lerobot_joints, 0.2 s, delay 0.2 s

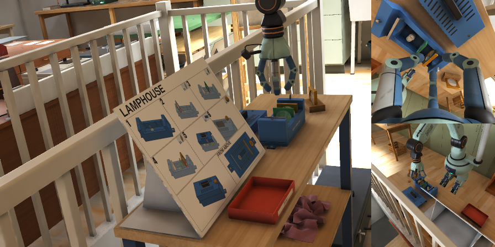R joints -6 20 93 -1 57 79, 491 52 123, -1 1 -100, 29 -96 -1, 44, tips 0 -29 146, 26 15 146, -26 15 147. Torso joints 188. Base. Camera 12 1350 521, 50 -80 -33, -87 -48 -13
{"j1.pos": -5.8, "j2.pos": 20.3, "j3.pos": 92.8, "j4.pos": -0.6, "j5.pos": 56.6, "j6.pos": 79.1, "grip.pos": 31, "thumb_x.pos": 0.0, "thumb_y.pos": -29.4, "thumb_z.pos": 146.1, "index_x.pos": 25.9, "index_y.pos": 14.9, "index_z.pos": 146.5, "middle_x.pos": -26.3, "middle_y.pos": 15.0, "middle_z.pos": 146.6, "t1.pos": 188.2, "forward.pos": 0.0, "left.pos": 0.0, "turn_left.pos": 0.0}

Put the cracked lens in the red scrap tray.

{"j1.pos": -4.7, "j2.pos": 19.0, "j3.pos": 99.1, "j4.pos": -0.6, "j5.pos": 51.9, "j6.pos": 92.9, "grip.pos": 31, "thumb_x.pos": 0.0, "thumb_y.pos": -30.2, "thumb_z.pos": 145.7, "index_x.pos": 25.9, "index_y.pos": 14.7, "index_z.pos": 146.5, "middle_x.pos": -26.8, "middle_y.pos": 15.5, "middle_z.pos": 146.5, "t1.pos": 188.2, "forward.pos": 0.1, "left.pos": 0.0, "turn_left.pos": 0.0}
